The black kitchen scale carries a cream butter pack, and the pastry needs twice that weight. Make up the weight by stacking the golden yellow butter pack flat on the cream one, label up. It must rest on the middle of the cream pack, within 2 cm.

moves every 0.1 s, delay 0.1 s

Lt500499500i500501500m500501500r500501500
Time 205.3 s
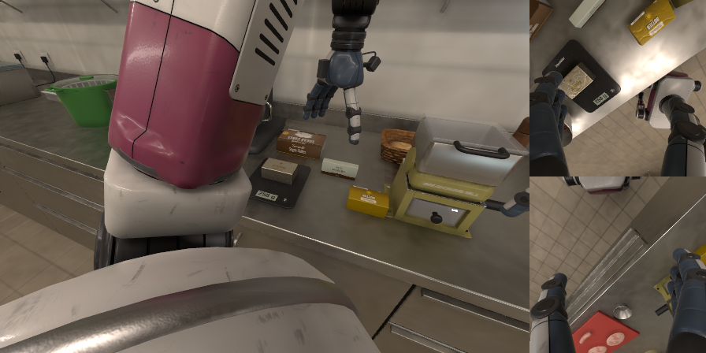C536 R580542279500600500463500593126t500425645i523574647m500574647r477574647e561474202 L537550369500600500537500407126t500576645i523426647m500426647r477426647e507465301

L505506499500503499500t500491500i500509500m500509500r500509500e505502499
L511516497500508497500t500488500i500512500m500512500r500512500e513505499
L516525496500512495500t500489500i500511500m500511500r500511500e516507501
L518528496500515493500t500491500i500511500m500511500r500511500e508505507
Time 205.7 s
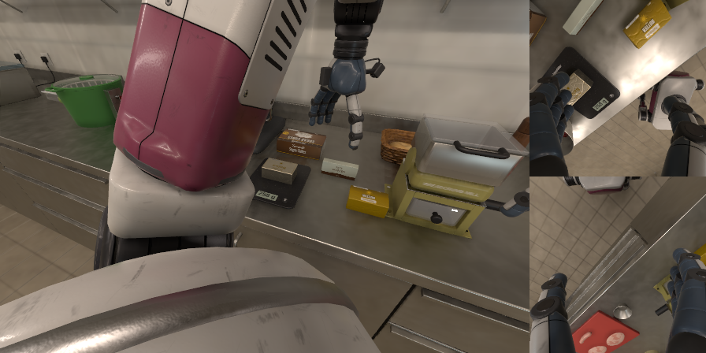C536 R580542279500600500463500593126t500425645i523574647m500574647r477574647e561474202 L542557368504600500528499404110t500565645i523437647m500437647r477437647e511467301

L518527496500517493500t500493500i500504500m500504500r500504500
L517525496500517493500t500494500i500504500m500504500r500504500
L516525497500517492500t500497500i500499500m500499500r500499500
L515525497500517492500t500496501i500506500m500506500r500506500
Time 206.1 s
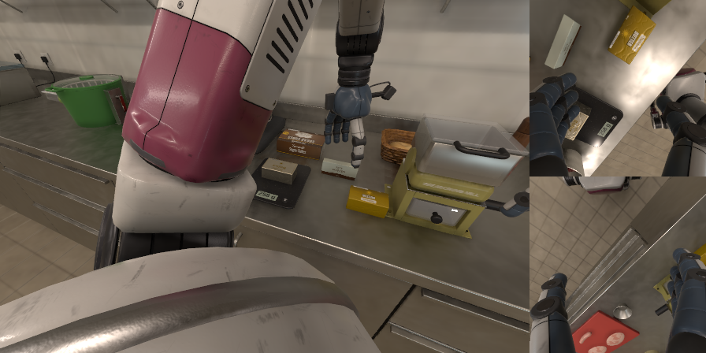C536 R580542279500600500463500593126t500425645i523574647m500574647r477574647e561474202 L549566367512599498506497400099t500559646i523443647m500443647r477443647e511468306

L515524497500517492500t500501499i500503500m500503500r500503500
L515525496500517492500t500498499
L516527496500517493500t500490500i500504500m500504500r500504500
L517528497500517493500t500477500i500511501m500511501r500511501
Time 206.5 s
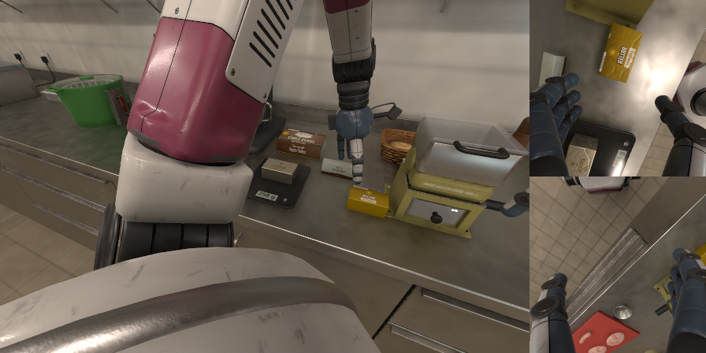C536 R580542279500600500463500593126t500425645i523574647m500574647r477574647e561474202 L555577365522597493480498402094t500557645i523446647m500446647r477446647e507471317

L516527497500515493500t500497500i500502500m500502500r500502500
L513524497500511495500t500506499i500497499m500497499r500497499
L508515498500506497500t500511499i500494499m500494499r500494499
L504506499500503498500
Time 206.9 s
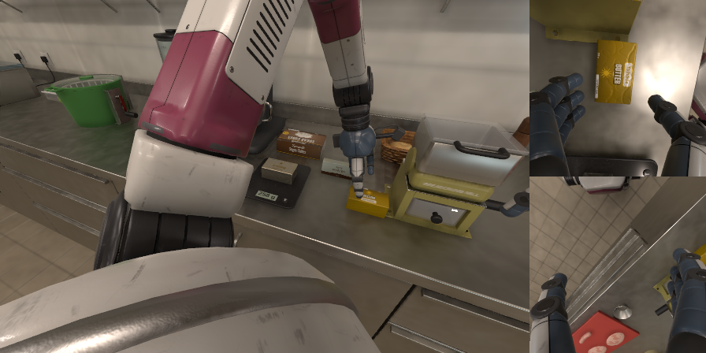C537 R580542279500600500463500593126t500425645i523574647m500574647r477574647e561474202 L562588364527595488461500408085t500551646i523449647m500449647r477449647e506477328

hold
hold
hold
L504509500500499500500
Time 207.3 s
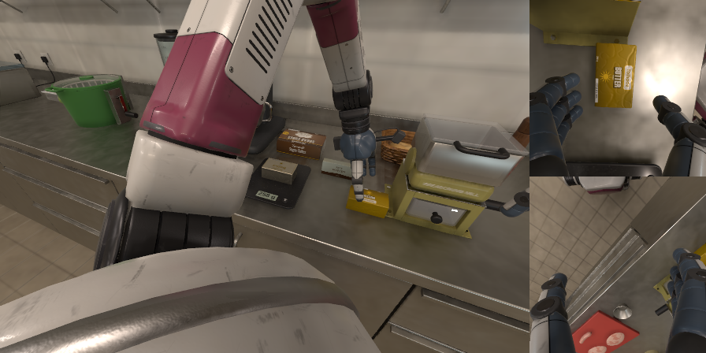C536 R580542279500600500463500593126t500425645i523574647m500574647r477574647e561474202 L562589364528595488459500409091t500555645i523447646m500447646r477447646e505478330

L509518500t500494500i500505500m500505500r500505500
L510523500i500511500m500511500r500511500
L509524498
L507520498500499500500t500493500i500505500m500505500r500505500
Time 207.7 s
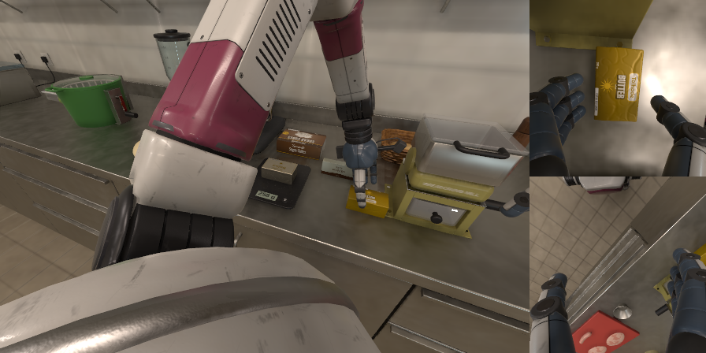C537 R580542279500600500463500593126t500425645i523574647m500574647r477574647e561474202 L565596363528595488460500408080t500551645i523453646m500453646r477453646e509482333

L505515498t500499500
L503508499500500500500t500488500i500506500m500506500r500506500
L501503499t500498500i500501500m500501500r500501500
Lt500497500i500501500m500501500r500501500
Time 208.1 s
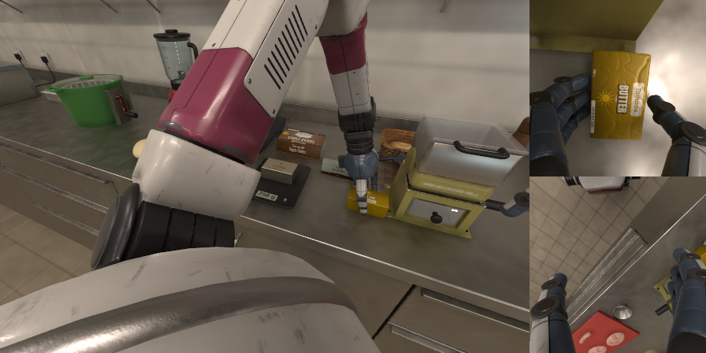C537 R580542279500600500463500593126t500425645i523574647m500574647r477574647e561474202 L567602363528595488460500408067t500544645i523459646m500459646r477459646e512486336

hold
hold
Lt500496500i500505500m500505500r500505500
hold
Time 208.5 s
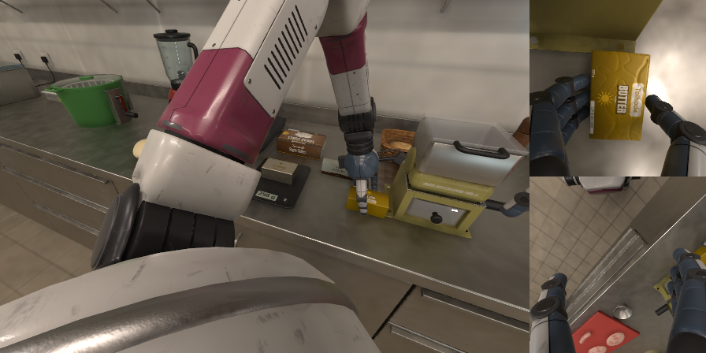C536 R580542279500600500463500593126t500425645i523574647m500574647r477574647e561474202 L567602363528595488460500408068t500544645i523458646m500458646r477458646e512486336

Lt500496500i500505500m500505500r500505500
Lt500495500i500505500m500505500r500505500
Lt500495500i500505500m500505500r500505500
Lt500500499i500501500m500501500r500501500
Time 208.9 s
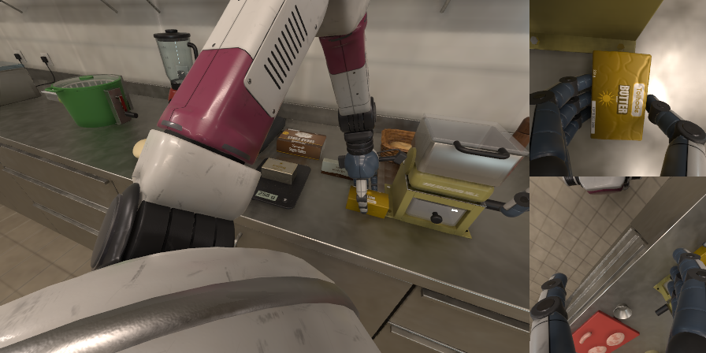C536 R580542279500600500463500593126t500425645i523574647m500574647r477574647e561474202 L567602363528595488460500408060t500540645i523463647m500463647r477463647e512486336

Lt500492499i500503500m500503500r500503500
Lt500483497i500507499m500507499r500507499
Lt500476495i500511498m500511498r500511498
Li500511498
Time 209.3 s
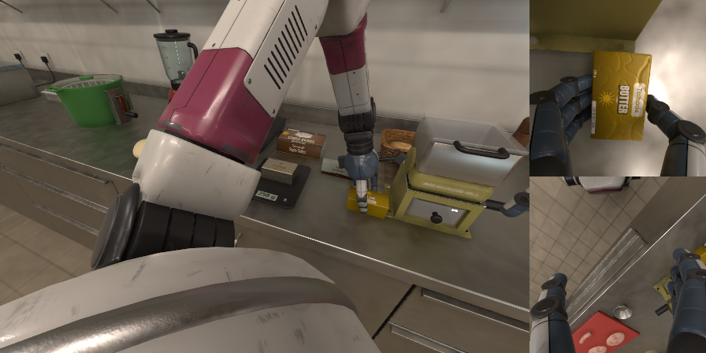C536 R580542279500600500463500593126t500425645i523574647m500574647r477574647e561474202 L567602362528595488460500408058t500539645i523464647m500464647r477464647e512486336

L498496502t500477495i500513498m500513498r500513498
L494489504
L489481506
L485473507
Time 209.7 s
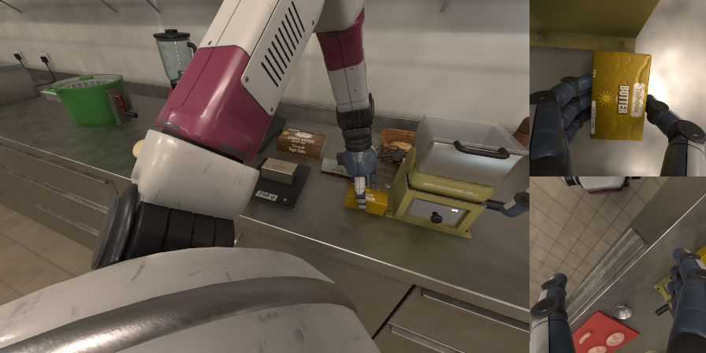C537 R580542279500600500463500593126t500425645i523574647m500574647r477574647e561474202 L565598364528595488460500408057t500538645i523464647m500464647r477464647e509483335

L481467509
L477463512
L471466515
L465472519
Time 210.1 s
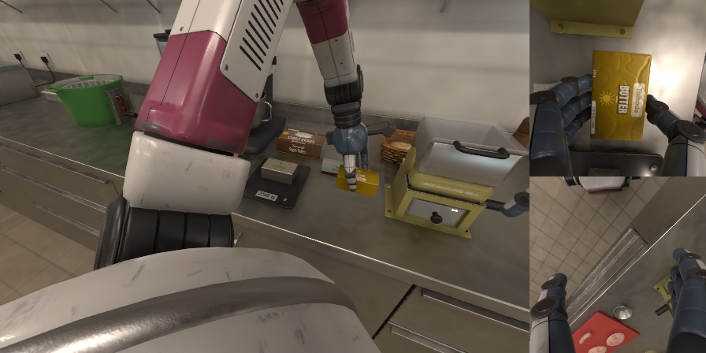C536 R580542279500600500463500593126t500425645i523574647m500574647r477574647e561474202 L557585368529595488460500408057t500538645i523464647m500464647r477464647e502477332

L460481521e475493499
L457490523e485496500
L455497524e495498500
L455499524e502501500
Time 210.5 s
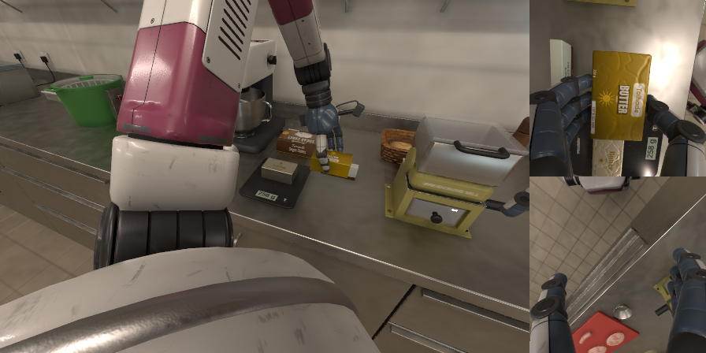C537 R580542279500600500463500593126t500425645i523574647m500574647r477574647e561474202 L540578377529595488460500408056t500538645i523464647m500464647r477464647e492474330

L455500523e506503502
L457500523e508505505
L460501521e509507507
L465502518500499501500e511509508
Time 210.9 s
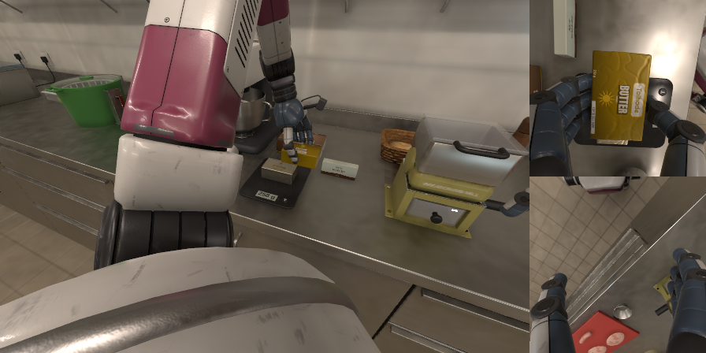C536 R580542279500600500463500593126t500425645i523574647m500574647r477574647e561474202 L521578387529595487460500408056t500538645i523464647m500464647r477464647e493475332

L473503515e511509508
L480502512e510508507
L486502507500500500500e507506505
L493500503
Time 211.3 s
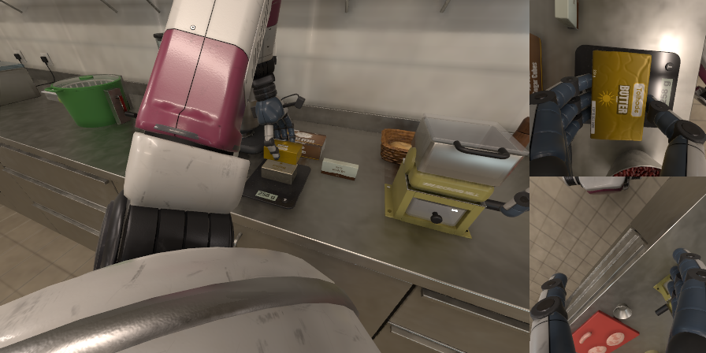C537 R580542279500600500463500593126t500425645i523574647m500574647r477574647e561474202 L510580393528595488461500408056t500538645i523464647m500464647r477464647e497478335

hold
hold
hold
L501506500e508504502
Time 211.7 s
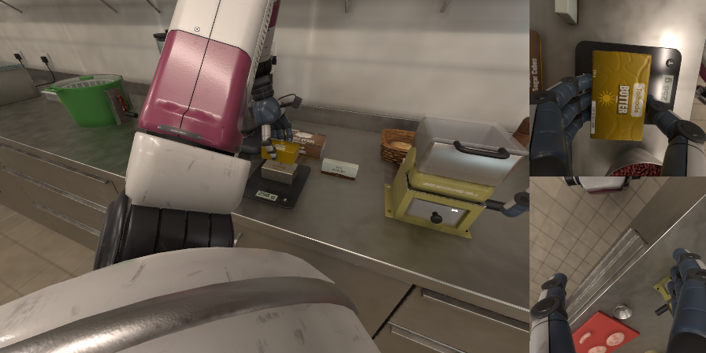C536 R580542279500600500463500593126t500425645i523574647m500574647r477574647e561474202 L509580393528595488461500408056t500538645i523464647m500464647r477464647e498479336

L501513500501500500500e514508504
L501516500e510508505
L500513500
L499509500
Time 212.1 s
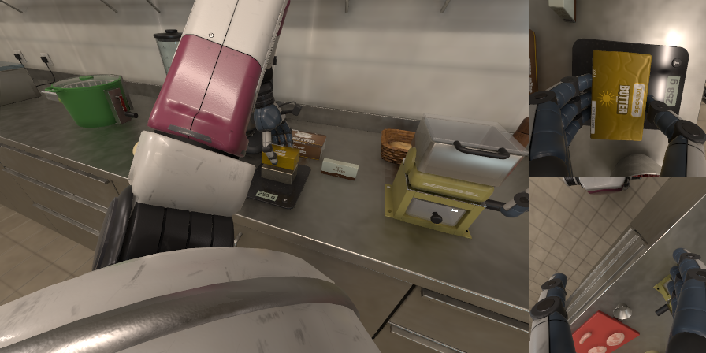C537 R580542279500600500463500593126t500425645i523574647m500574647r477574647e561474202 L509586394528595488461500408056t500538645i523464647m500464647r477464647e501482338

L500506500
hold
hold
L500501500
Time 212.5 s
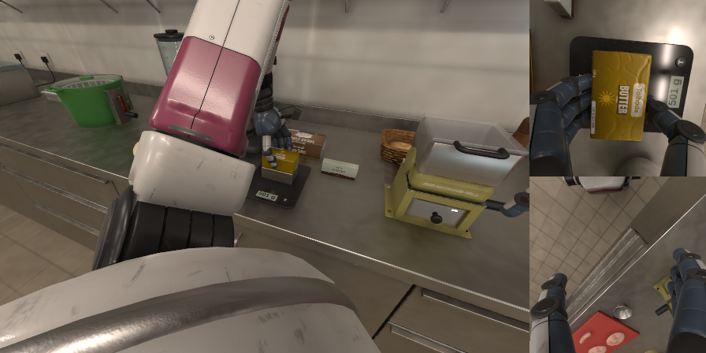C536 R580542279500600500463500593126t500425645i523574647m500574647r477574647e561474202 L510587394528595488461500408056t500538645i523464646m500464647r477464647e501483339

hold
hold
Lt500488498i500506499m500506499r500506499
Lt500501500i500501500m500501500r500501500
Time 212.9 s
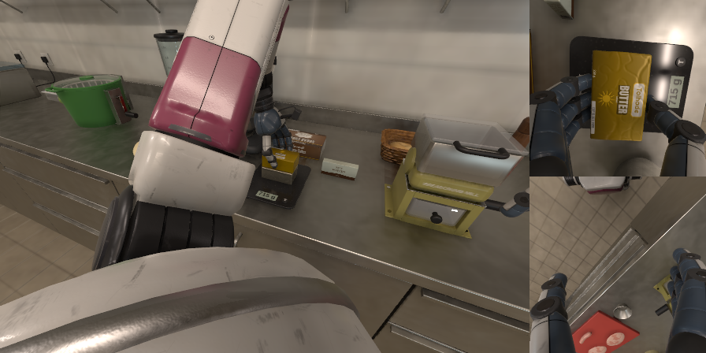C536 R580542279500600500463500593126t500425645i523574647m500574647r477574647e561474202 L510587394528595488461500408057t500538645i523464646m500464646r477464647e501483339

Lt500502500i500498500m500498500r500498500
Lt500503500i500497500m500497500r500497500
Lt500503500i500496500m500496500r500496500
L500501500t500503500i500496500m500496500r500496500
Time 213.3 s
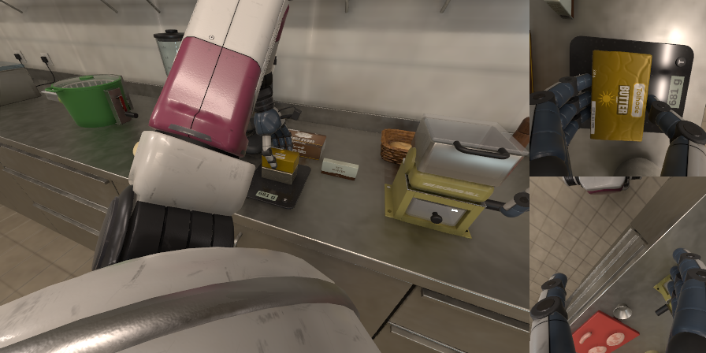C536 R580542279500600500463500593126t500425645i523574647m500574647r477574647e561474202 L510588394528595488461500408063t500542645i523461647m500461647r477461647e501483339

hold
Lr500498500
L500495500t500507500i500492500m500492500r500492500
L500486500t500512500i500487500m500487500r500487500
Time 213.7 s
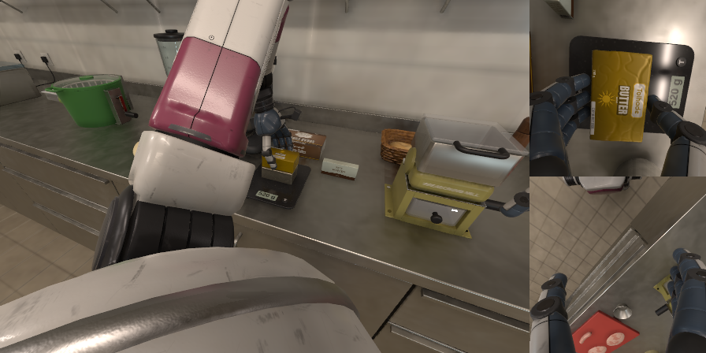C537 R580542279500600500463500593126t500425645i523574647m500574647r477574647e561474202 L510587394528595488461500408069t500544645i523457647m500458647r477458647e501483338

L500475500
L500467499t500508500
L499460495e510488479
L498455489e518488473
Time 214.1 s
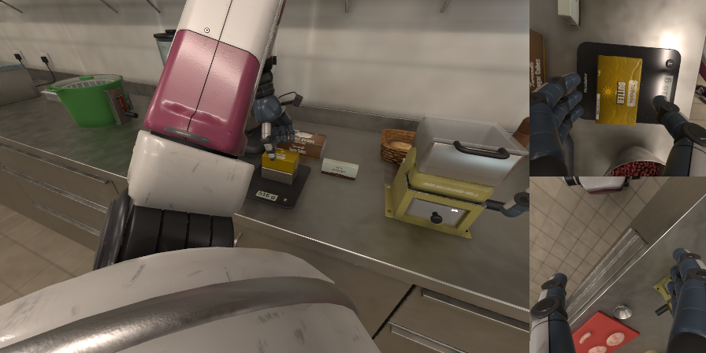C536 R580542279500600500463500593126t500425645i523574647m500574647r477574647e561474202 L509576393529595489461501408090t500554645i523447647m500447647r477447647e501479334

L498457481e521489469
L496465473e518489468
L495474472e517493471
L496480476e513495476
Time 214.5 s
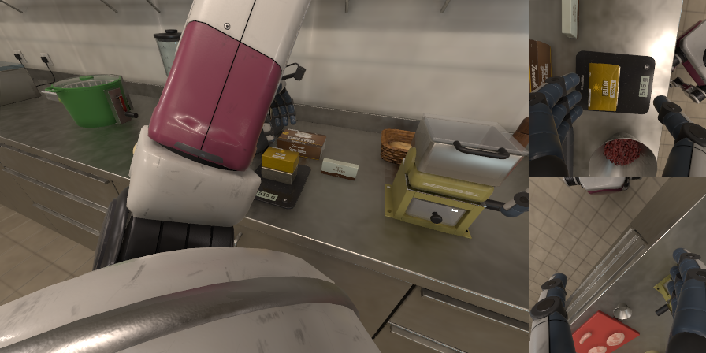C536 R580542279500600500463500593126t500425645i523574647m500574647r477574647e561474202 L508560384529595489461501408091t500555645i523446647m500446647r477446647e508474322

L498488484e507497485
L499495493
hold
hold
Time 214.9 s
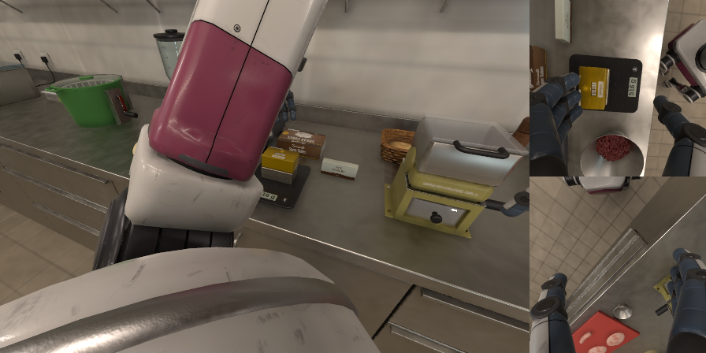C536 R579542279500600500463500593126t500425645i523574647m500574647r477574647e561474202 L507555379529595489461501408092t500555645i523446647m500446647r477446647e512472314

hold
hold
hold
L500500500
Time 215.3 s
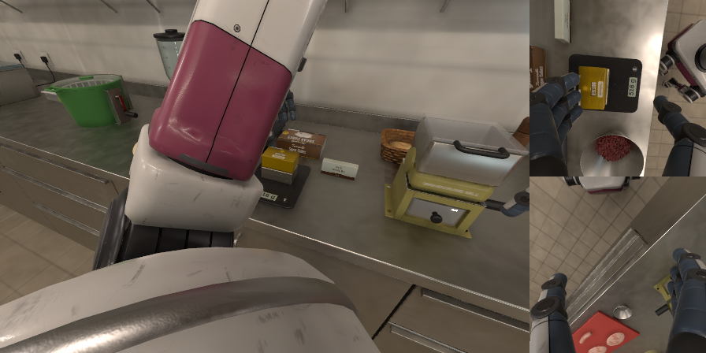C536 R579542279500600500463500593126t500425645i523574647m500574647r477574647e561474202 L507555379528595488461500408092t500555645i523446647m500446647r477446647e512472314

hold
hold
hold
hold
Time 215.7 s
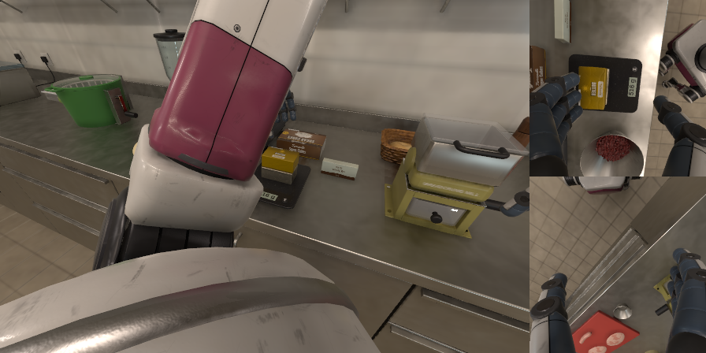C536 R579542279500600500463500593126t500425645i523574647m500574647r477574647e561474202 L507555379528595488461500408092t500555645i523446647m500446647r477446647e512472314

hold
hold
hold
hold
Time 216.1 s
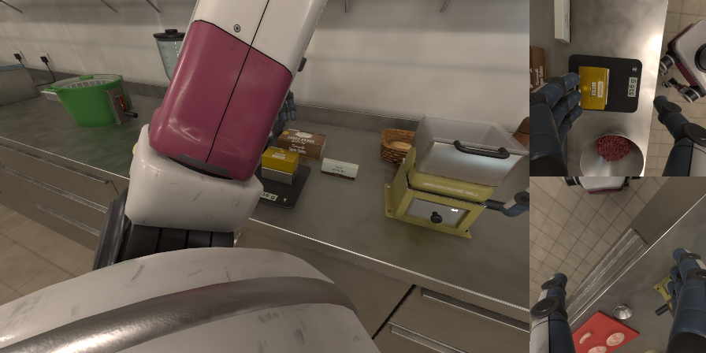C536 R579542279500600500463500593126t500425645i523574647m500574647r477574647e561474202 L507555379528595488461500408092t500555645i523446647m500446647r477446647e512472314

hold
hold
hold
hold
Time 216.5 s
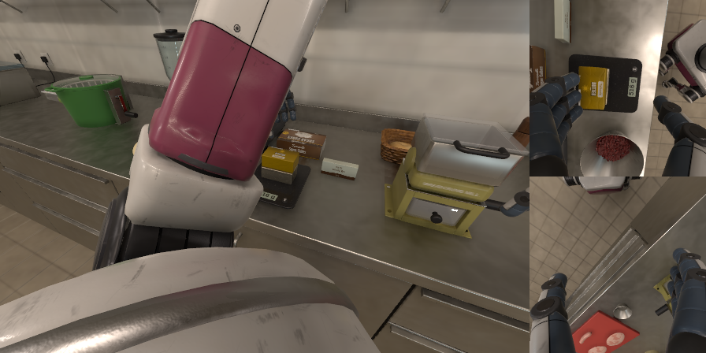C536 R579542279500600500463500593126t500425645i523574647m500574647r477574647e561474202 L507555379528595488461500408092t500555645i523446647m500446647r477446647e512472314

done
